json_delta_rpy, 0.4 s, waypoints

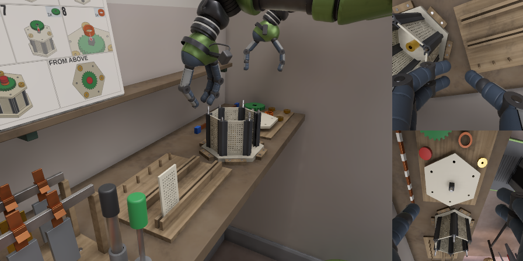R 514 -157 202, -6 21 -98, -96 -28 0, 100, tips 0 -59 145, 12 58 147, -12 57 146. L 497 253 180, 8 -12 -99, 29 95 -9, 18, tips 0 18 145, 12 -17 146, -12 -17 146. Base. Camera 134 777 351, 55 -75 -36, -81 -58 -3

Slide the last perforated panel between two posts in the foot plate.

{"right": {"position": {"x": 0.4, "y": -0.4, "z": -0.3}, "thumb": {"thumb_x": 0.0, "thumb_y": 0.9, "thumb_z": -0.2}, "index": {"index_x": 0.0, "index_y": 0.7, "index_z": -0.2}, "middle": {"middle_x": 0.0, "middle_y": 0.8, "middle_z": -0.2}}, "left": {"position": {"x": -36.0, "y": 109.8, "z": -5.4}, "rotation": {"roll": -0.7, "pitch": -4.2, "yaw": 54.5}, "thumb": {"thumb_x": 0.0, "thumb_y": 0.1, "thumb_z": 0.0}, "index": {"index_x": 0.0, "index_y": 0.7, "index_z": -0.1}, "middle": {"middle_x": 0.0, "middle_y": 0.6, "middle_z": 0.0}}, "base": {"forward": 0.0, "left": -0.1, "turn_left": 0.0}}
